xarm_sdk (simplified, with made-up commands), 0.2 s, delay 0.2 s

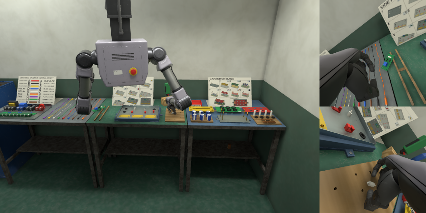R 358 -412 802, 14 -20 -97, 95 29 8, 22, tips 16 19 109, 23 68 109, 5 44 72, -11 41 64, -27 39 57. L 460 310 1006, 0 1 -100, -100 0 0, 9, tips 15 -29 108, 22 -63 110, 5 -44 74, -11 -40 66, -27 -38 60. Base. Camera -1263 21 1599, 90 -17 -40, -20 -98 -1
right.set_servo_cartesian([358.2, -411.7, 802.4, 175.2, 13.4, 105.9])
right.set_gripper_position(194)
right.move_thumb(15.7, 19.2, 108.5)
right.move_index(22.8, 68.1, 109.4)
right.move_middle(5.0, 44.0, 72.1)
right.move_ring(-11.4, 40.5, 64.1)
right.move_little(-27.3, 38.7, 57.4)
left.set_servo_cartesian([460.3, 309.6, 1006.2, 179.8, 0.4, -90.1])
left.set_gripper_position(79)
left.move_thumb(15.2, -29.5, 107.9)
left.move_index(22.4, -63.2, 109.6)
left.move_middle(5.0, -43.6, 73.9)
left.move_ring(-11.3, -40.0, 66.0)
left.move_little(-27.1, -37.7, 59.5)
base.move(0.0, 0.0, 0.0)

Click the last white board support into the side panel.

right.set_servo_cartesian([359.7, -413.2, 821.5, 177.9, 8.3, 111.7])
right.set_gripper_position(125)
right.move_thumb(15.7, 25.4, 108.5)
right.move_index(22.9, 66.3, 109.3)
right.move_middle(5.0, 43.4, 73.3)
right.move_ring(-11.5, 40.6, 65.7)
right.move_little(-27.5, 38.5, 58.6)
left.set_servo_cartesian([460.6, 309.2, 1006.4, 179.8, 0.4, -90.1])
left.set_gripper_position(78)
left.move_thumb(14.9, -30.0, 107.7)
left.move_index(22.2, -63.2, 109.6)
left.move_middle(5.0, -43.5, 73.2)
left.move_ring(-11.4, -40.0, 65.5)
left.move_little(-27.2, -38.0, 59.2)
